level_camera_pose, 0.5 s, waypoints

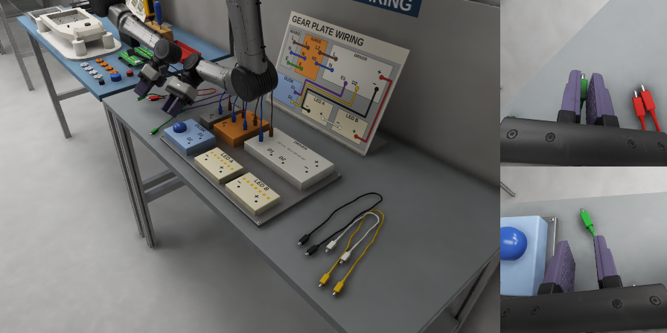R -278 655 1140, -54 62 -56, -72 0 69, 26. L -398 644 1257, -63 75 -21, 16 39 91, 11. Base. Camera 714, -1 62 79, 100 1 0
R430664535446562444428500569026 L401661564437575479516539591011 B500500500

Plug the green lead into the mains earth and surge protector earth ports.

R420669527453546425415500553026 L401661564437575479516539591000
